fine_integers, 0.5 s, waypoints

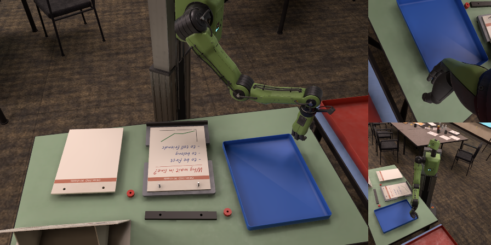R 620 -129 110, 27 56 -79, -34 -71 -62, 35, tips 15 21 124, 21 72 125, 4 72 125, -13 73 122. Base. Camera 548 -1244 1170, -30 63 -71, 91 42 -1
62016,-12930,11031,-24207,5575,-1920,3534,1504,2142,12419,2086,7197,12531,382,7154,12527,-1271,7287,12188,0,0,0

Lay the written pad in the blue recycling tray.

61921,-12944,11106,-24202,5571,-1942,3514,1511,2130,12419,2085,7143,12530,380,7099,12530,-1273,7278,12189,-14101,-17,24
